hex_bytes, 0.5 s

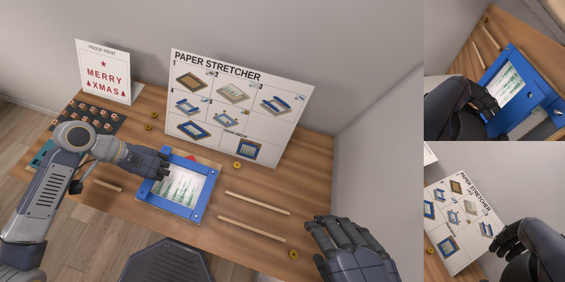R 186 367 6, 8 87 49, -21 -47 86, 41, tips 15 19 124, 20 75 125, 4 75 126, -12 74 121, -27 77 109. L -150 583 202, 11 96 24, -93 1 36, 26, tips 15 -26 124, 21 -66 125, 4 -67 125, -12 -63 121, -28 -64 109. Base. Camera 1470, 3 88 47, 100 -4 0

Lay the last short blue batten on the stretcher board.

80380380080080080092D80080080080080080080080080080080080080080080085E8D29587FF80780CE368008008008008008007F280F7F2800800800800800800800800800
